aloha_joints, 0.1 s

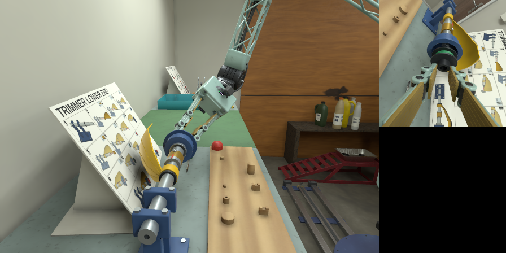R joints 2 52 110 109 56 147, 913 232 116, 46 77 -45, 71 -1 71, 28. Torso joints 147. Base. Camera 833 904 347, 9 -96 -28, -100 -9 -1
[0.039, 0.909, 1.915, 1.894, 0.981, 2.565, 0.16, 0.147, 0.000, 0.000, 0.000]

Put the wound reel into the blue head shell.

[0.033, 0.910, 1.916, 1.902, 0.980, 2.562, 0.10, 0.147, 0.000, 0.000, 0.000]
